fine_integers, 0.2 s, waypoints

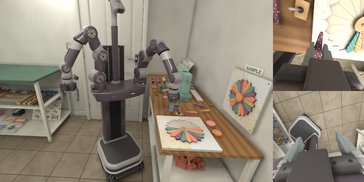R 93 -393 128, 0 0 -100, -56 -83 0, 94. L 449 212 92, -1 1 -100, 84 -55 -2, 24. Base. Camera 1099 -420 576, -81 44 -38, 47 88 3
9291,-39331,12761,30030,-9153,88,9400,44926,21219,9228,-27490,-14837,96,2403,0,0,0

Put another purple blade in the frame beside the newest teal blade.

9284,-39323,12760,30031,-9153,90,9400,50177,17766,8257,-28602,-12798,-12,1813,-6,7,0
